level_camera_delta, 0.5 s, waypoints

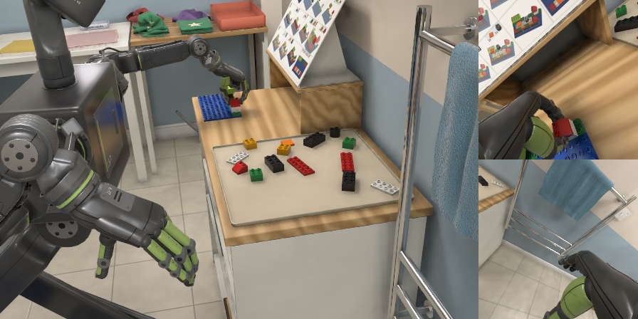R -153 437 534, 0 100 0, 100 0 0, 96, tips 15 -12 123, 21 106 124, 4 106 125, -13 107 122, -28 104 102. L -54 629 1616, 1 100 1, -97 1 -23, 25, tips 13 -25 124, 21 -64 126, 7 -65 125, -10 -43 56, -22 -42 51. Base. Camera 679, -3 47 88, 100 6 0

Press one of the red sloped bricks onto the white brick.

R501499502500500500500 L498502500500500502485t503473491i500515495m499512495r500500500l501501501 B500500500
